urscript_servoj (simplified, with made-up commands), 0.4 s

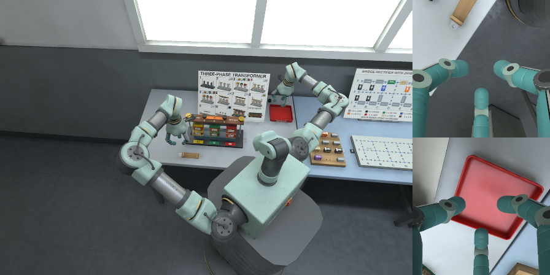R joints 125 94 -121 89 -125 107 -71, 349 -635 108, 10 1 -100, -84 -53 -9, 41, tips 0 -29 146, 25 14 147, -25 14 147. L joints 121 18 -107 96 -92 98 -123, 471 50 250, 0 0 -100, -96 -27 0, 33, tips 0 25 147, 21 -12 147, -21 -12 146. Torso joints 317. Base. Camera -120 389 1175, 45 -39 -81, -69 -72 -3
right: servoj([2.1752, 1.6401, -2.1074, 1.5502, -2.1897, 1.8657, -1.2354])
right: rq_move(181)
right: set_thumb([0.000, -0.029, 0.146])
right: set_index([0.025, 0.014, 0.147])
right: set_middle([-0.025, 0.014, 0.147])
left: servoj([2.1070, 0.3212, -1.8738, 1.6710, -1.5982, 1.7048, -2.1502])
left: rq_move(196)
left: set_thumb([0.000, 0.025, 0.147])
left: set_index([0.021, -0.012, 0.147])
left: set_middle([-0.021, -0.012, 0.146])
set_torso([0.317])
set_base([0.000, 0.000, 0.0000])

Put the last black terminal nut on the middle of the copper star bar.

right: servoj([1.9799, 1.4131, -2.2050, 1.2218, -1.8439, 1.4880, -1.7706])
right: set_middle([-0.025, 0.015, 0.146])
left: servoj([2.1080, 0.3222, -1.8733, 1.6733, -1.5980, 1.7049, -2.1488])
left: set_thumb([0.000, 0.025, 0.146])
left: set_index([0.020, -0.013, 0.147])
left: set_middle([-0.022, -0.012, 0.146])
set_base([0.000, 0.000, 0.0005])
